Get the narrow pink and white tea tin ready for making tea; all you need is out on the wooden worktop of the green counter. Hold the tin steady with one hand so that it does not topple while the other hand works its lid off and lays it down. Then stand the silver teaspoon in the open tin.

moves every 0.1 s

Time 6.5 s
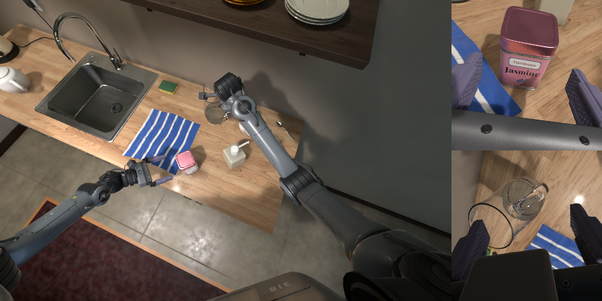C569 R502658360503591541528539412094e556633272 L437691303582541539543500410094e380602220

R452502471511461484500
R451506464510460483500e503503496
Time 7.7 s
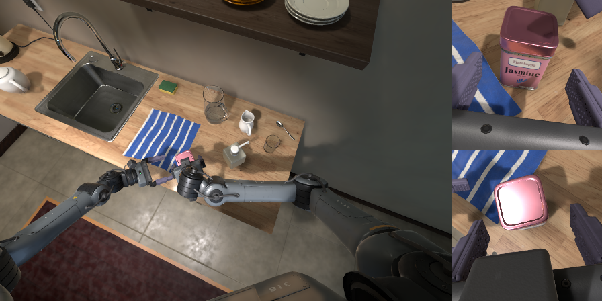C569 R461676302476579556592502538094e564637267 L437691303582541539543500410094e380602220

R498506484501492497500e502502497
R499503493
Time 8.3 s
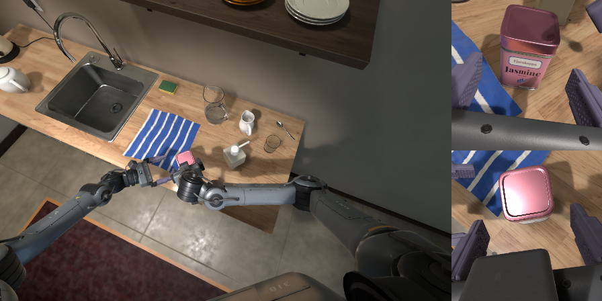C569 R459674303474579555590500543094e563634269 L436688305583540539543500410094e380600223

R492509518 L514523507503500493500
R490513522 L521525511504499492500
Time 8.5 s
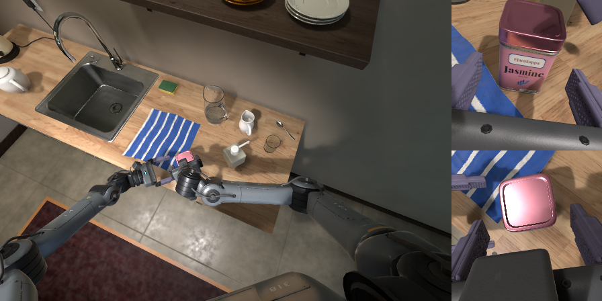C569 R458681305475580555591500542094e562639265 L441699305586533540542500409094e386610223

R491516520 L529523514504499491500
R492517516500499501500 L531519514504500492500
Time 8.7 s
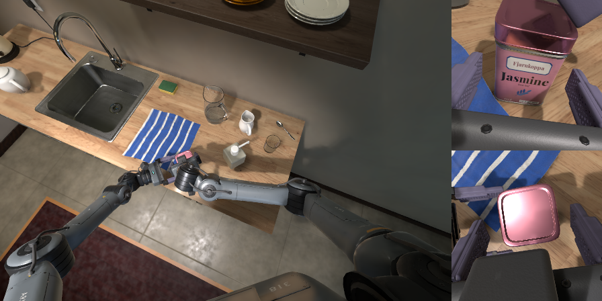C569 R456685309474580555591500542094e559639263 L448703308587526541543499410094e394619226

R494517512 L528513513503500494500
R496516508 L524509512502499495500
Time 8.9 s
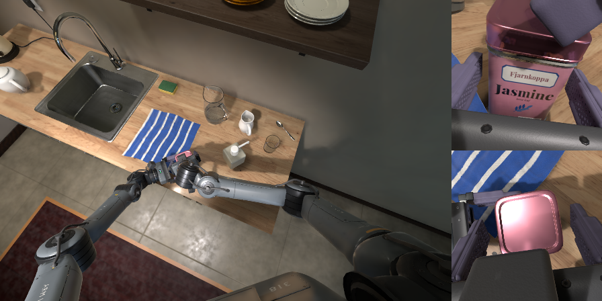C569 R455688312474579555590500543094e557640262 L454706311589521542543499410094e403625228

R497513504 L518506509502499497500
R499511502 L514504506501500498500
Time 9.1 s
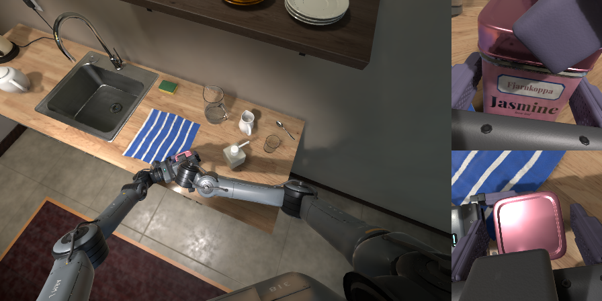C569 R454691313473579555590501543094e556640261 L458707312589518542543500410094e409628230

L507502504501500499500
R500502500
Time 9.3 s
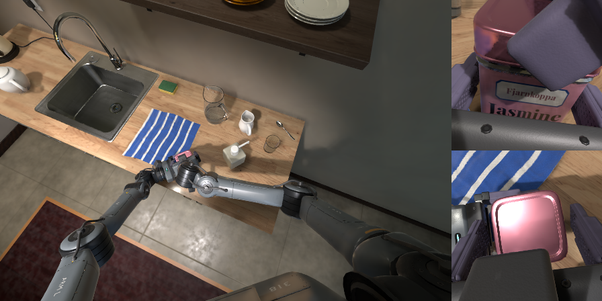C569 R454692313473579555590501543094e556640261 L459707313589517542543500410094e412629231

hold
hold
R500500501500500500474 L500500500500500500471
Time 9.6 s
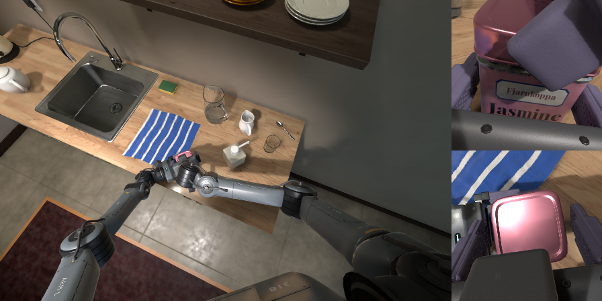C569 R454692313473579555590501543094e556640261 L459707313589517542543500410094e412629231

hold
hold
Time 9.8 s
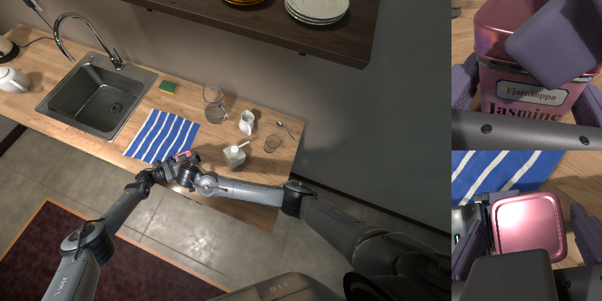C569 R454692313473579555590501543087e556640261 L459707313589517542543500410094e412629231

hold
hold
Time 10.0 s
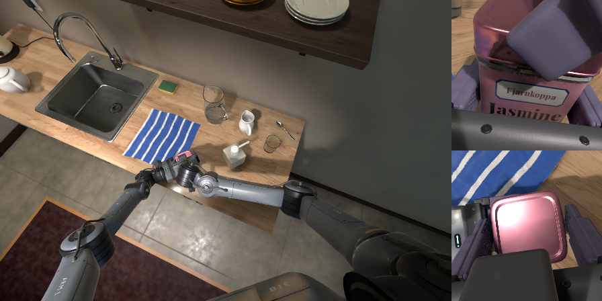C569 R454692313473579555590501543083e556640261 L459707313589517542543500410080e412629231

hold
R500499500
R500496500
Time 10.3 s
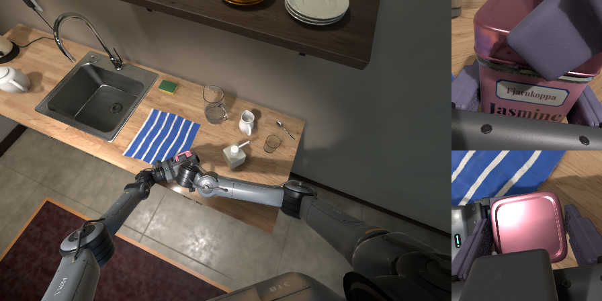C569 R454692313473579555590501543083e556640261 L459707313589517542543500410080e412629231

R500492500
R499487500
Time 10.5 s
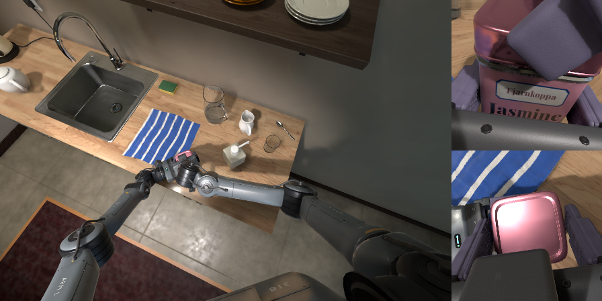C569 R454692313474579555590500543083e556640261 L459707313589517542543500410080e412629231

R499484499
R501485499
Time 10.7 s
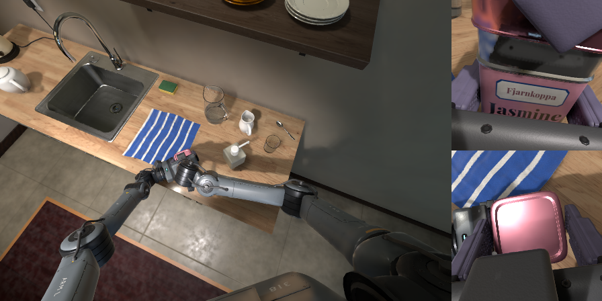C569 R454687313473579555590501543083e556640262 L459707313589517542543500410079e412629231

R501484500
R500490501
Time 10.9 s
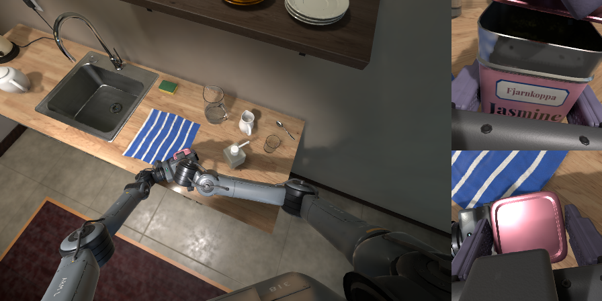C569 R454685313473579555590501543083e557640262 L459707313589517542543500410080e412629231

hold
hold
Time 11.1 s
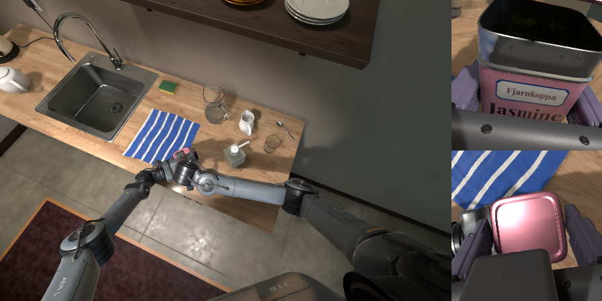C569 R454683313473579555590501543083e557639262 L459707313589517542543500410080e412629231

hold
R509497494500498500500
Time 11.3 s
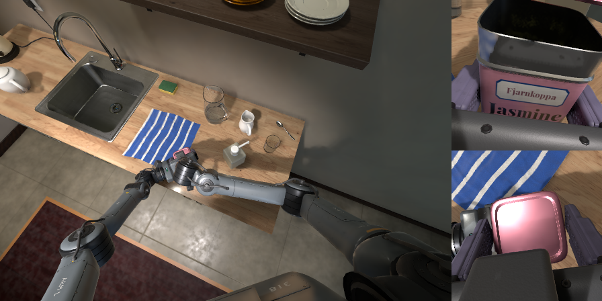C569 R454683313473579555590501543083e556639262 L459707313589517542543500410080e412629231

R519495488500496499500
R531496482499493499500
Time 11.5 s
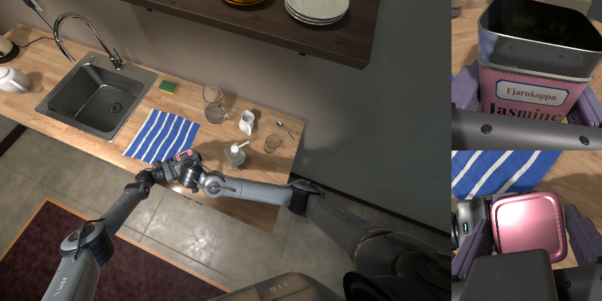C569 R459682309471580553588500547083e562640262 L459707313589517542543500410080e412629231

R539496476499490499500
R544499473499488499500
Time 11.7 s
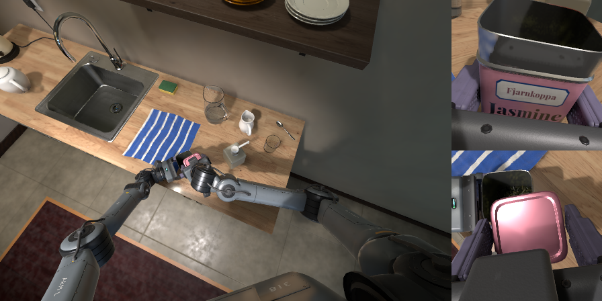C569 R466681305469580551585500552083e572642258 L459707313589517542543500410080e412629231

R543503473499487499500
R542509474499486500500
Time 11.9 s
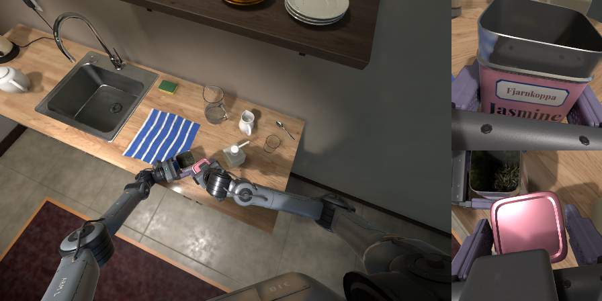C569 R478682297463581546578500563083e583644251 L459707313589517542543500410080e412629231

R541516474499485500500e548498466
R537526476500484500500e544492476
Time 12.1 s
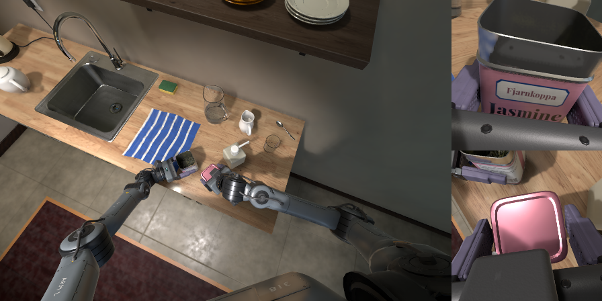C569 R487686292458581541570500572083e594644243 L459707313589517542543500410080e412629231

R531534480500484500500e538489485
R524541483500484501500
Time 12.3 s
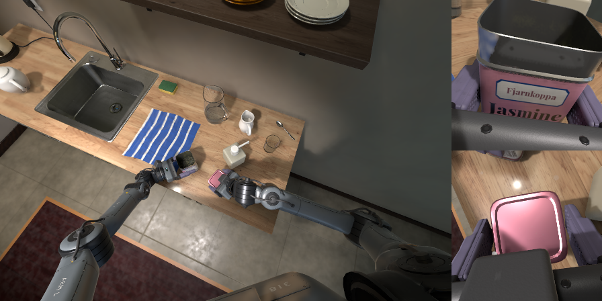C569 R493694288453581535560500580083e603641240 L459707313589517542543500410080e412629231

R518545487500485501500
R512544491500488501500
